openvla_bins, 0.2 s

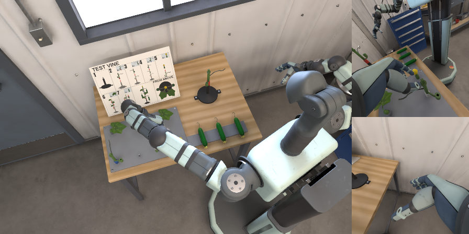R 520 -207 1401, -57 53 63, -1 -77 64, 81, tips 13 -10 103, 18 89 104, 3 90 105, -11 90 102. L -77 78 1327, 19 80 56, -96 27 -5, 14, tips 13 -21 105, 13 -58 106, 6 -37 62, -8 -34 55. Base. Camera 2091, -7 -46 -89

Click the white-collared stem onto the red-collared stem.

128 128 128 128 128 128 255 128 128 128 128 128 128 128 128 128 128 128 128 129 136 134 129 128 129 41 128 128 128 128 128 128 128 128 128 128 128 128 128 128 128
